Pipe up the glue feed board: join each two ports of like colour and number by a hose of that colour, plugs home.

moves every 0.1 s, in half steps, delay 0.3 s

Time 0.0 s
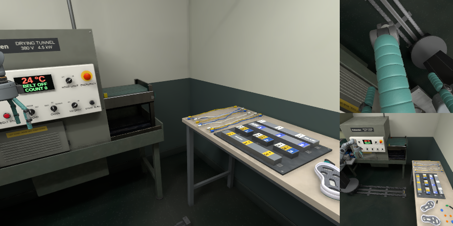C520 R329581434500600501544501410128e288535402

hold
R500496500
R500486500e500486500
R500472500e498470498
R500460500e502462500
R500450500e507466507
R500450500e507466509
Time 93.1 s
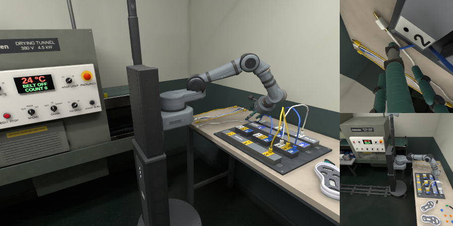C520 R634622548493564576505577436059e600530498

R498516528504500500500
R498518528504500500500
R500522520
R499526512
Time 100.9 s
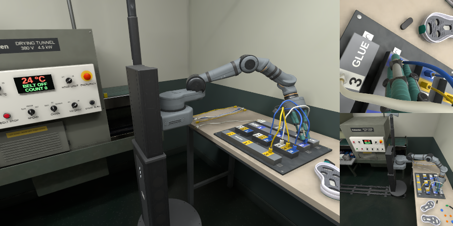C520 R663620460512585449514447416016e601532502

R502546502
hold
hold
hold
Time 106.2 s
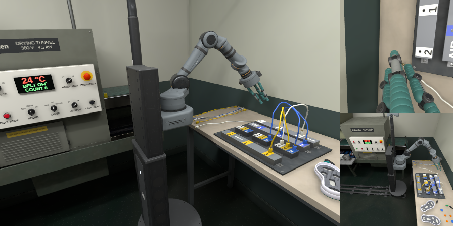C520 R646594543561579501469524408030e555500534

R461528625545508488500e475540538
R463532623545512490500e480544544
R466542617549518492500
R472550614555522495500
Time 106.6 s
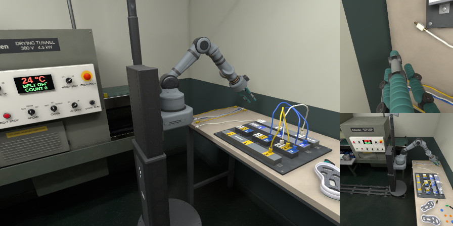C520 R637599569569569522470555422030e546507541

R486564595554524497500
R499576578550522498500
R513576553540516498500
R521566534526508496500
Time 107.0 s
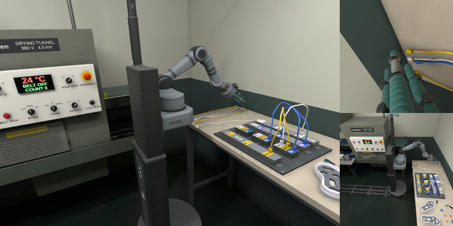C520 R630609594576554535464581453030e543519552

R518548520516504497500
R513528509510502499500
R508512503
R502504500
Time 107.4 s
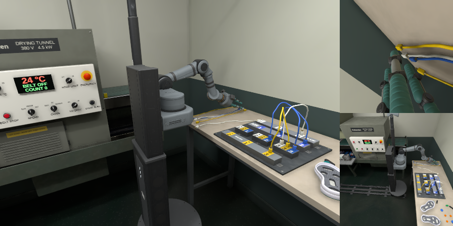C520 R633624604581544540462590479030e547539560

hold
hold
R519506510500500500496
R536510519
R544514522
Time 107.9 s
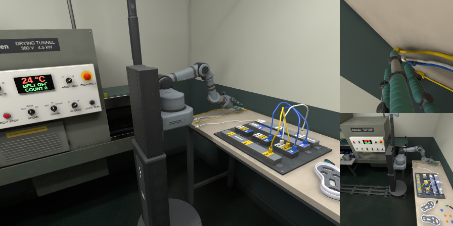C520 R634627605581542541462591482030e549544561

R542512522
R529516515
R517520508
R506516503
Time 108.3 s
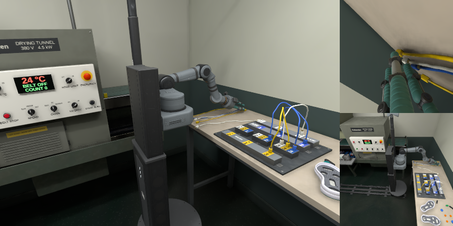C520 R641629608581542540462591482026e553548563

hold
hold
hold
R500502500500500500494
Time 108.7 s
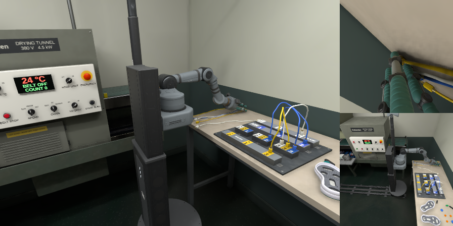C520 R645632610581542540462591482026e556552564

R502504500500500500490
hold
R500502502
hold
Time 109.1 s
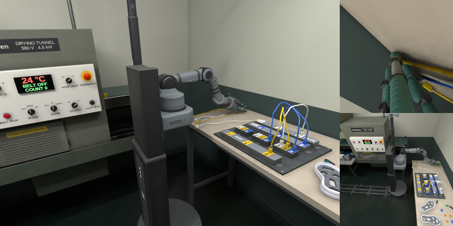C520 R645632610581542540462591482023e556552564

R500500500500500500482
R500488500498500502500
R500472498496498504500
R499446494493498507500
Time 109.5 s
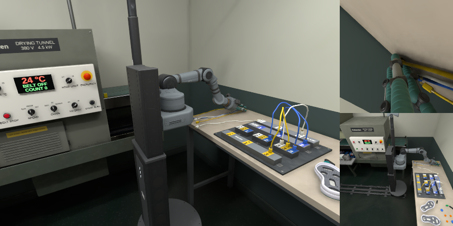C520 R645633610581542540462591482017e556553564

R499420488491500509500
R500398478487500513500
R501384466484500517500
R502384452484500519500
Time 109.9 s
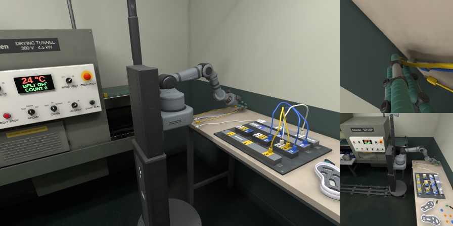C520 R645624610579546540459589479016e555546563

R501390438480498520500
R500416414472496522500
R497442393464492525500
R495476375458488526500
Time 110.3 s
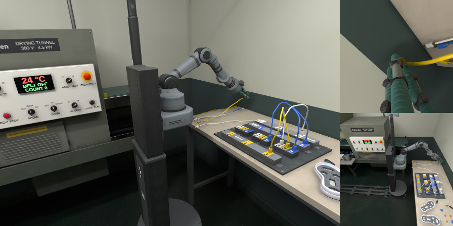C520 R645601601573559534449580469016e551521558

R494502367456484526500
R490520363457484528500
R484526364461486531500
R480530364465490531500
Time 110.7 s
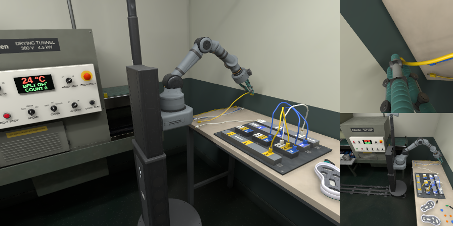C520 R644590578559578519440559446016e550507548

R476532365469494529500
R471532367473500530500
R466532366475504530500
R464532366477506530500
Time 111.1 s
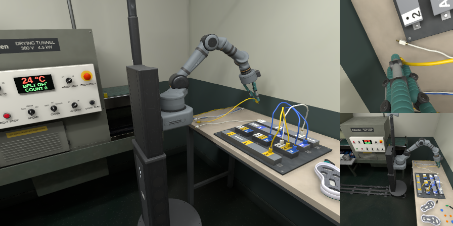C520 R640596550541591501437529428016e557503539

R465530368477504530500
R467522367477502534500
R469512367479500538500
R475502369482494543500
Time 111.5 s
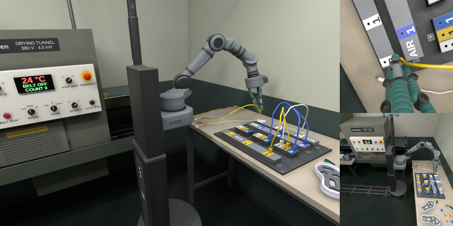C520 R634602522521597485432503426016e565504531

R482500384488490545500
R488520413491490539500
R491542443491492531500
R492544471492494519500
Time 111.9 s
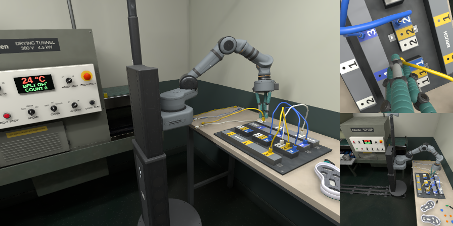C520 R628604494494596471438474426016e577508520

R495532490495498508500
R498516496
R500504500500500500500
R500500500
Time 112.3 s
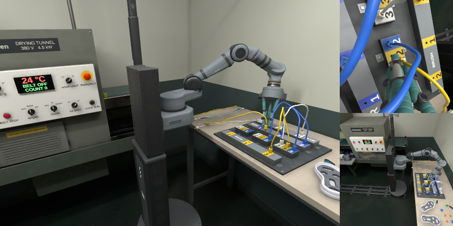C520 R626612483477591465449458425016e590518512

hold
hold
R498514500
R498528500
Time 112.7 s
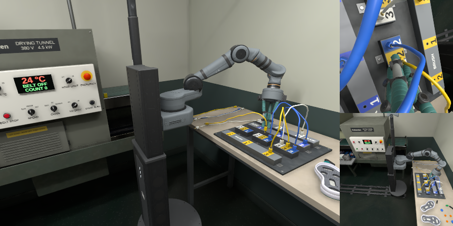C520 R626613483476591465449458425016e591519512

R498528500
R500520500
R500518498
R500520498
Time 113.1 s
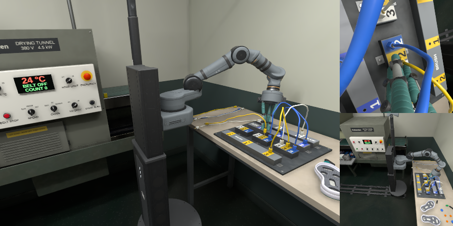C520 R626617483476590465449457425016e592521512

R500514500
hold
R500508500
hold
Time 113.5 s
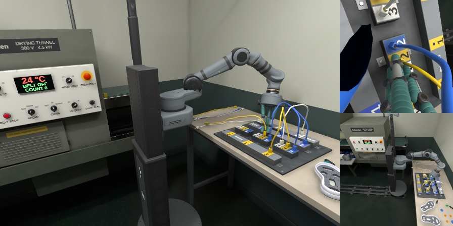C520 R626620483476590464449457426016e593523512

hold
R500518500
R500530500502500498500
R500534500
R500540500
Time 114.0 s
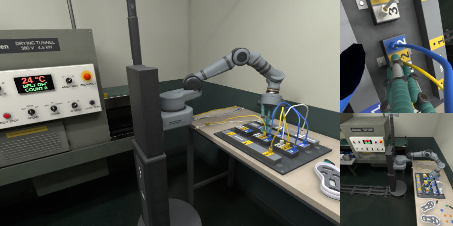C520 R626620483476590464449457426016e593523512

hold
hold
R500532498
hold
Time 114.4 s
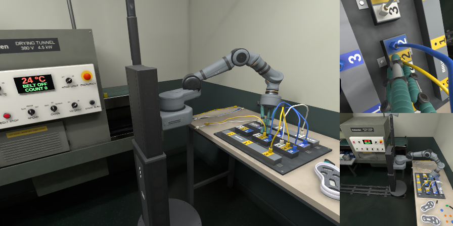C520 R626622483477590463448457426016e594524513

hold
R500516500502500500500
R502502500500500500500
R500498500
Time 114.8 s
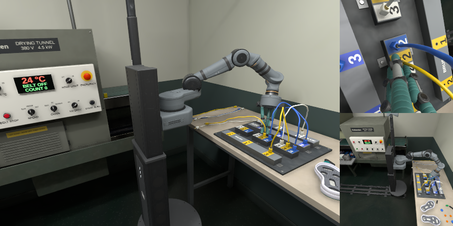C520 R626622483477590463449457426016e594525512

hold
hold
hold
R502498500500500500510
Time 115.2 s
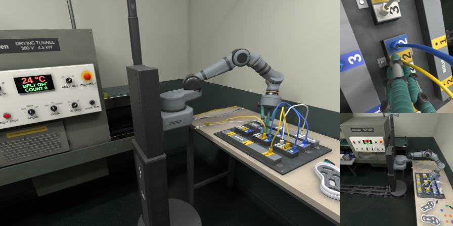C520 R626622483477590463449456426016e593524513

R502498500500500500508
R500498500
hold
R500496502
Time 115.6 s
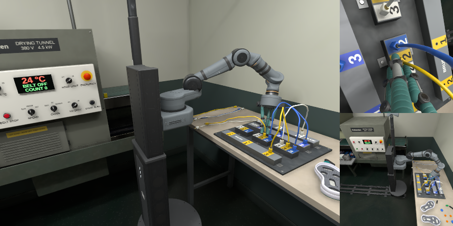C520 R626622483477590463448457426021e593524513

R503488506502498502500
R506472519506494503500
R507454533512490505500
R501448554521482508506
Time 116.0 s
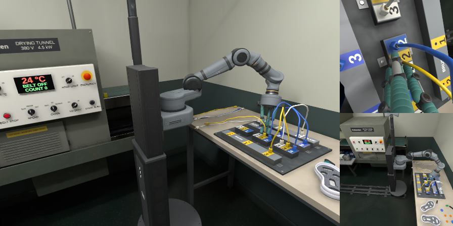C520 R626621483477590463449457426024e593523513

R489456581535470511500
R473476600547460512500
R461502605551456511500
R453518600554454507500
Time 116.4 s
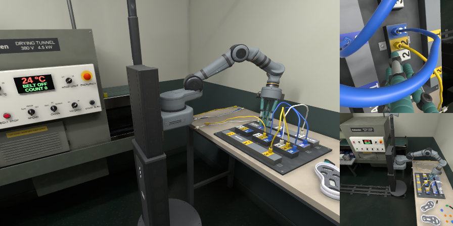C520 R626612493476593472459464416028e591519513

R450524592556454505500
R445518578556456505500
R442508561556456507500e498500478
R436498545555454511540
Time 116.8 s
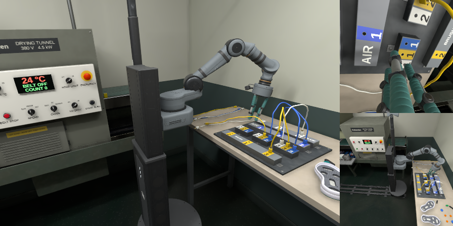C520 R618612514475597500493498400030e586511515

R425490532555454511540
R412484522553454511540
R398482517551454511539
R400488513547458508500
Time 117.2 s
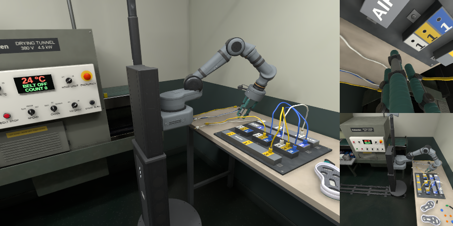C520 R605613526464589527525537410035e585510511

R419500509542468506500
R446512503534476503500
R472518500522486502500
R490516499512492501500
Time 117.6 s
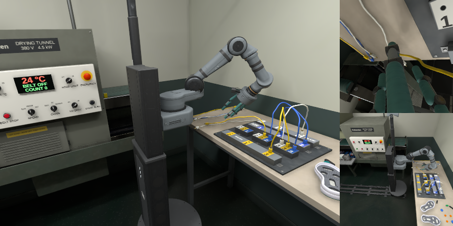C520 R585610530449574543547566441069e585509504

R496508500
hold
hold
hold
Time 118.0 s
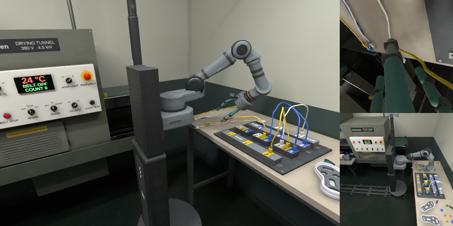C520 R579613530444567548551574456077e589514500

R485508513500504500460
R470516525500508500460
R461522531500508498460
R463522529498508498460
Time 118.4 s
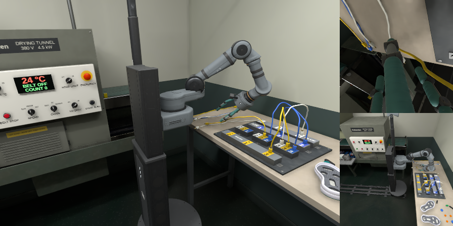C520 R579613530444567548551574456077e589514500

R463524529498508500462
R465526529500508500500
R467528529500506500500
R467530529498504498500
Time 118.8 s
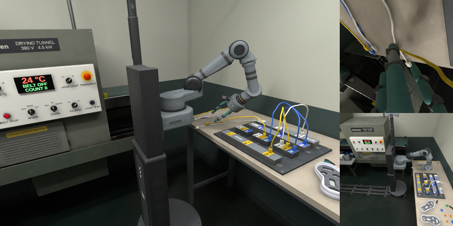C520 R571618536447568551548574453053e587514502

R467534529498504498500
R471534528
R480532518
R491528509500500500500
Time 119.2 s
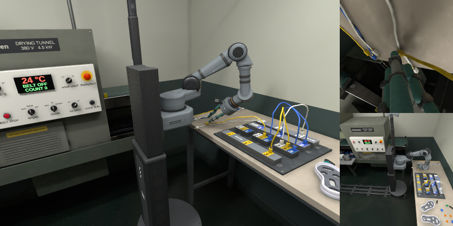C520 R563625543450568553547573450028e587516505

R498516504
hold
R500502500
hold
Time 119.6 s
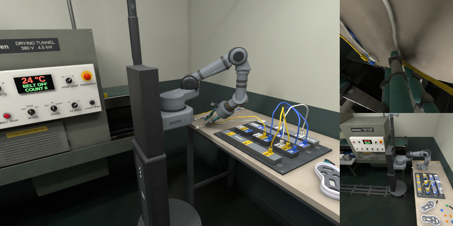C520 R560631546450568554546573450028e588522507

hold
R500500502500500500493
R500500502500500500489
hold
